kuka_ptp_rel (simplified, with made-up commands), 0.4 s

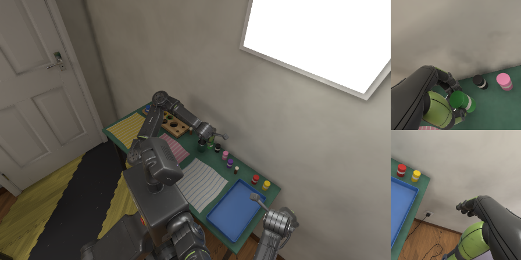R joints 31 119 2 118 114 -73 27, 338 -373 254, 0 0 -100, 100 0 0, 96, tips 15 -12 123, 21 106 124, 4 106 125, -13 107 122, -28 104 102. L joints 123 36 -102 118 -97 101 -67, 437 157 150, 0 0 -100, -80 -60 -1, 26, tips 15 -26 124, 24 -68 125, 6 -65 125, -10 -43 56, -22 -42 50. Torso joints 237. Base. Camera -120 -431 1076, 42 55 -72, 83 -56 5

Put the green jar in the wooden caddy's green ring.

R: PTP_REL {A1 0.18, A2 -0.13, A3 -0.20, A4 -0.05, A5 -0.06, A6 -0.06, A7 -0.11}
L: PTP_REL {A1 1.56, A2 15.35, A3 -1.65, A4 4.32, A5 -3.61, A6 1.61, A7 -7.11}
L: GRIP(10.9)
L: SET_thumb({thumb_x 0.0, thumb_y -1.1, thumb_z 0.0})
